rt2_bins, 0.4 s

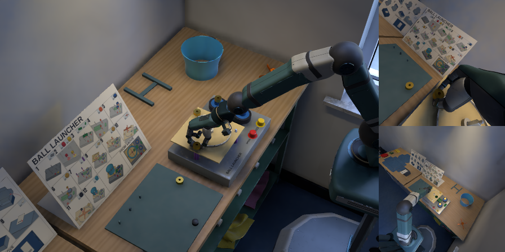R 614 211 970, 3 19 -98, 100 9 4, 12, tips 12 27 125, 16 64 126, 7 44 69. Base. Camera 190 1210 2249, 28 -62 -74, -91 -42 0

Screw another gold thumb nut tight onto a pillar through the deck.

0 128 128 128 128 128 128 219 118 129 128 138 127 128 128 128 128 128 128 128
